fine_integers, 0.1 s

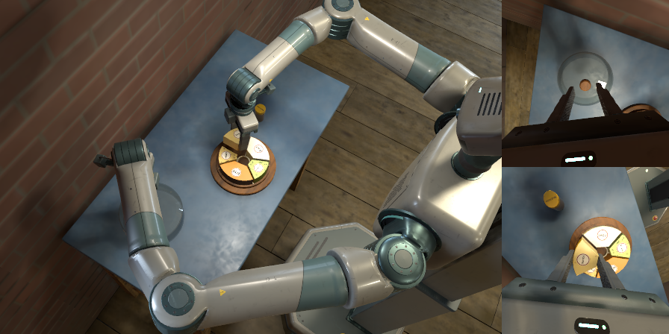R 582 46 97, 0 0 -100, -85 53 0, 56. L 651 373 133, 0 0 -100, 51 -86 0, 54. Camera 233 623 1255, 20 -40 -89, -82 -57 7
58212,4591,9726,-15165,27467,8,5562,65122,37343,13319,-30309,-8252,-50,5357

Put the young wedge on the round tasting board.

58320,4593,8428,-15173,27464,4,5284,65125,37343,13307,-30305,-8252,-50,5357
